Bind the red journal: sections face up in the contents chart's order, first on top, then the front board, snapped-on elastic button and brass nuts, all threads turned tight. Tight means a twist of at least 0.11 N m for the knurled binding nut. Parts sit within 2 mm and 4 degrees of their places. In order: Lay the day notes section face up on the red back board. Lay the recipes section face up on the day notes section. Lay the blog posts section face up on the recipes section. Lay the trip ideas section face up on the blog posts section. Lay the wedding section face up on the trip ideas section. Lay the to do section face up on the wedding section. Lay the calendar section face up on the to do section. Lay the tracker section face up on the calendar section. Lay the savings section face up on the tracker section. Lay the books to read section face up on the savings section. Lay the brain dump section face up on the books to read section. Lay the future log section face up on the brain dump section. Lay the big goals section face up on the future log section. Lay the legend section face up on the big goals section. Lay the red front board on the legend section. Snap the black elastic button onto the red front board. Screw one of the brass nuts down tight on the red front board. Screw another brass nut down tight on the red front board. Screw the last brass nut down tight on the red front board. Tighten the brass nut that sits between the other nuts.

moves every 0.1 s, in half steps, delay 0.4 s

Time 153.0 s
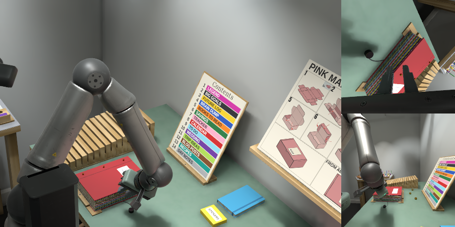C533 R481806592456580540411454494017e455685571

R517512497479454452500
R512514498483464463500
R509512497489478478500
hold
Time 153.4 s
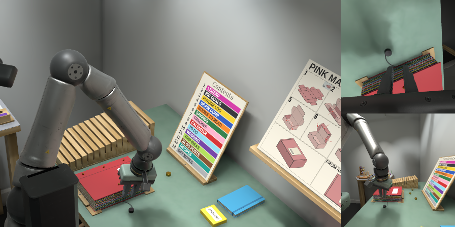C533 R485808591478597513408484465017e445681571

hold
hold
hold
R500520500500500500515
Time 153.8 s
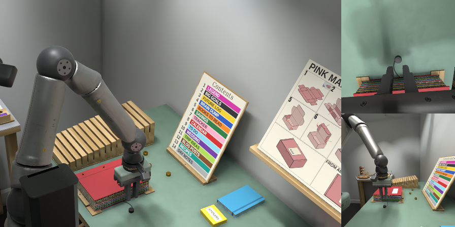C533 R488810591500600500417500445017e436680573

R500538498
R500546498
R500546498e527522533
R500542500
R500532500
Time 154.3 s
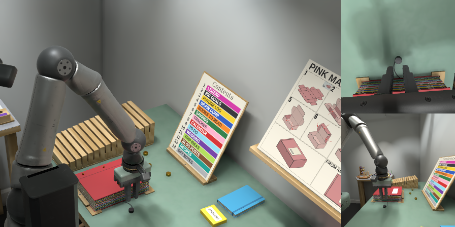C533 R488812591500600500417500445017e436681574

R500516500
R500504500
hold
hold
